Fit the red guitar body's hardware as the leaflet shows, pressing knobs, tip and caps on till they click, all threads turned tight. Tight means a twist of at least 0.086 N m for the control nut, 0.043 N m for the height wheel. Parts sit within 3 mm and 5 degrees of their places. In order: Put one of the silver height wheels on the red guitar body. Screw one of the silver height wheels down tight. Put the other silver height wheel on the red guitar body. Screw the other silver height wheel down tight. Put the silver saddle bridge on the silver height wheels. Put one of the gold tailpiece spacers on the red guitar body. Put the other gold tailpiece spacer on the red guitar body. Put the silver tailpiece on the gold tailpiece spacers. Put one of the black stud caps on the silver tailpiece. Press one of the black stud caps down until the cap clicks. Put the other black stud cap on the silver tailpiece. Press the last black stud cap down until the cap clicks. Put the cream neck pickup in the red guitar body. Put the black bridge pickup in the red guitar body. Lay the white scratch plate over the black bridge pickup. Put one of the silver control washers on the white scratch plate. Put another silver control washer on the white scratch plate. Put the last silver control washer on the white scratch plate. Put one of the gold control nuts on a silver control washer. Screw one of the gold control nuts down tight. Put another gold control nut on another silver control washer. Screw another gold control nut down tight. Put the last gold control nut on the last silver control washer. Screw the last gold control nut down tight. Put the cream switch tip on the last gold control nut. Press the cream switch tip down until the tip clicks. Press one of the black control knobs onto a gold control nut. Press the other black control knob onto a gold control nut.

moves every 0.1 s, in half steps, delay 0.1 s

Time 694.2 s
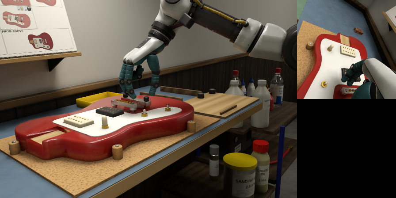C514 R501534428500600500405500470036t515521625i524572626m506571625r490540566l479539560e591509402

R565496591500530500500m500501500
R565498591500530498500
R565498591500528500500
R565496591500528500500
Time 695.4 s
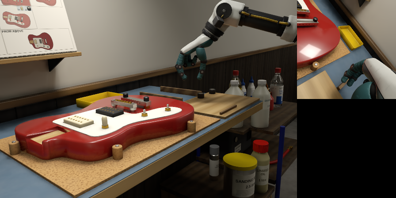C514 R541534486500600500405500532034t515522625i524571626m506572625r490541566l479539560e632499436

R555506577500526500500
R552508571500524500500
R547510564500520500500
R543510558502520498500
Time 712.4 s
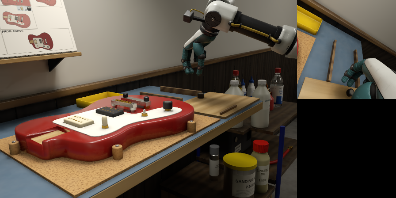C514 R541531483500600500454500589034t515522624i523572625m506571625r490540566l479539560e619509424

R526514550500510500500
R523516545500508500500
R519518541502508500500
R516524532502508500500
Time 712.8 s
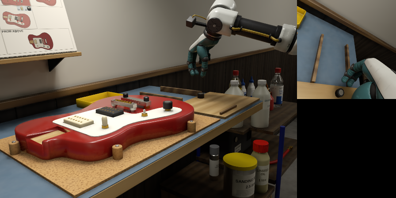C514 R546535494500600500460501591034t515522624i523572625m506571625r490540566l479539560e621506427

R515526528502508500500
R511528522500506500500
R510532517500506500500
R507536511502506500500
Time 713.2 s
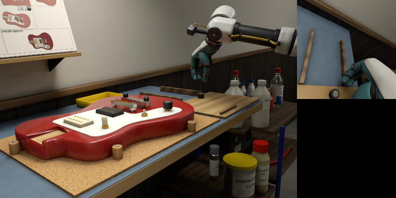C514 R549541500500600500464501593034t515522624i523572625m506571625r490540566l479539560e621506427

R505534505502506500500
R502526500500506500500
R502514498
hold
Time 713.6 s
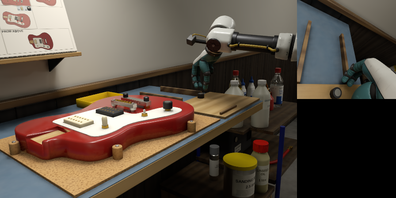C514 R550548501500600500468500595034t515522624i523572625m506571625r490540566l479539560e620507426

R502498496
hold
hold
R500498496
R500500496
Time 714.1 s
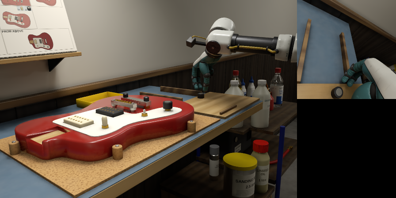C514 R550548501500600500468500595034t515522624i523572625m506571625r490540566l479539560e620507425

R500502496
R499504496
R499504496
R500504496
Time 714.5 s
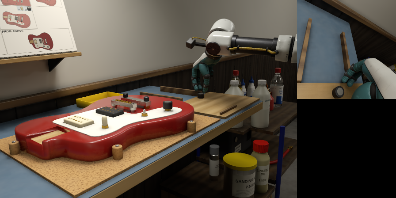C514 R550550501500600500468500595034t515522624i523572625m506571625r490540566l479539560e619508425

R500506498
R500508498
R500506498
R502504496
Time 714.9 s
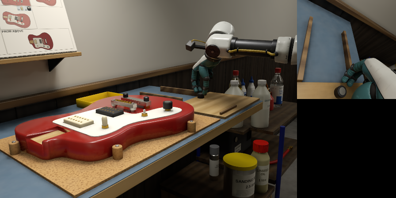C514 R550552501500600500468500595034t515522624i523572625m506571625r490540566l479539560e619508424

R502504496
R500506498
R500504498
hold
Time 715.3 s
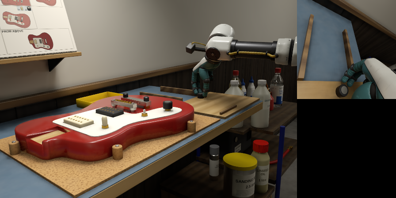C514 R550553501500600500468500595034t515522624i523572625m506571625r490540566l479539560e619508424

hold
hold
Rt500504500i500495500m500495500
hold
Rt500504500i500495500m500495500
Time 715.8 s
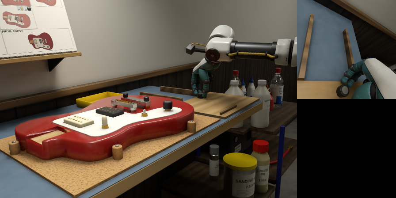C514 R550554501500600500468500595028t515525624i523568625m506567625r490540566l479539560e618508424

Rt500504500i500495500m500495500
Ri500495500m500495500
Rt500503500i500495500m500495500
Rt499500500i500499500m501500500
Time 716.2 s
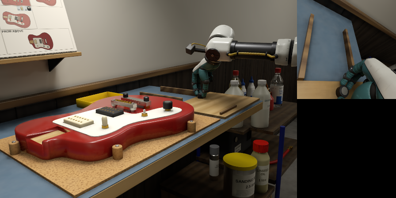C514 R550554501500600500468500595021t515528624i523564626m506563625r490540566l479539560e619508424

Rt501510497i500496498m500497498r500500499l500500499
Rt502520494i499492497m500492496r500500497l501500497
Rt503525491i498488496m499488495
Rr500500497l501501497
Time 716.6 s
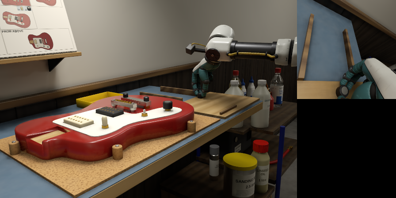C514 R550554501500600500468500595017t516530624i524563625m506562625r490540564l479539557e619508424

Rt502523492i498487496m499488495r500500497l501500497
Rl500500498
Rr500500497l500500498
hold
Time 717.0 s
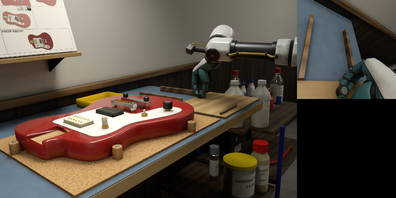C514 R550554501500600500468500595017t516530624i524562625m506561625r490540560l479539554e619508424

Rr500501497l500501498
R502488498
R502478496
R500460496502498500500r500501498l500501499
R500448496502496500500
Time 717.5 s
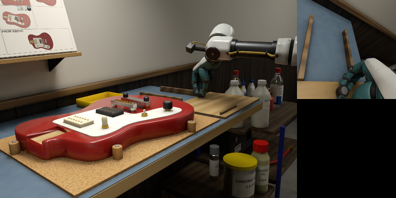C514 R550552500500600500468500595017t516530624i524562625m506561625r490541558l479540552e620508425

R499444494500492500500
R497448492498490500500r499501499l500501499
R494452485500488500500
R490456481500488500500
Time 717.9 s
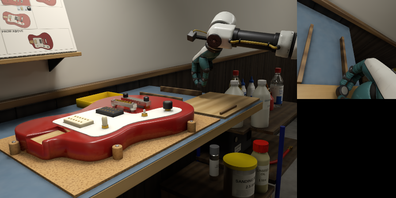C514 R549541500500600500463500593017t516530624i524562625m506561625r490542556l478542551e622506428

R489460474500488500500
R485460472500488500500
R482466466500486500500
R479468461500486500500
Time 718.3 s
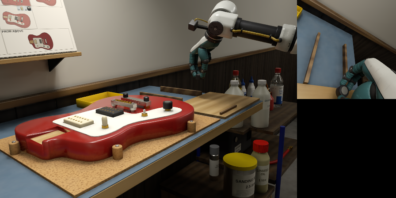C514 R546534495500600501455500589017t516530624i524562625m506561625r490542556l478542551e622505428

R477472455500486500500
R474474450498484500500
R470478446498482500500
R467482442500482500500
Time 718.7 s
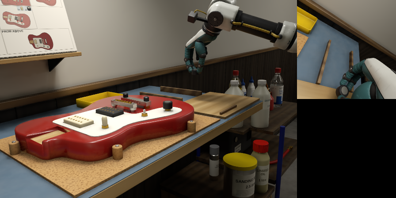C514 R541529486500600500445500584017t516530624i524562625m506561625r490542556l478542551e619507425

R465486437500482500500
R464488431500480500500
R461490425500478500500
R457492420500476500500
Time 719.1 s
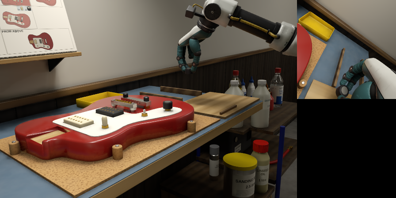C514 R533527473500600500434500575017t516530624i524562625m506561625r490542556l478542551e613511418

R450496411498472500500
R447498405498470500500
R444496398500470500500
R444496398500470500500
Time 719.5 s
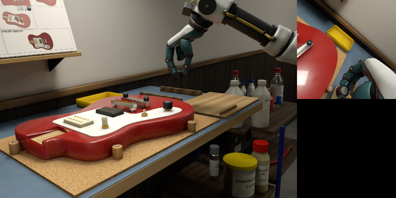C514 R523526455500600500421500561017t516530624i524562625m506561625r490542556l478542551e603515405

R444498398500470500500
R444500398500468502500
R448502401500470502500
R449504407500472500500m500490496r500501500
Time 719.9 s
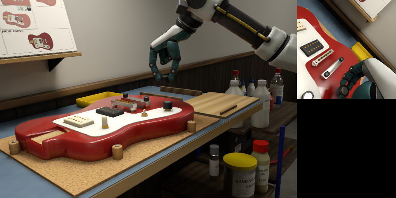C514 R511527435500600500409500542017t516530624i524562625m506561625r490542556l478542551e594515390

R456508418500474500500
R462510431500478500500
R472512446498484500500
R481514459498488502500
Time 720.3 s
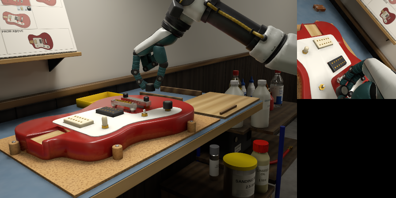C514 R501529419500600500403500526017t516530624i524562625m506561625r490543556l478542551e588514380

R489514474500490502500
R496514485
hold
hold
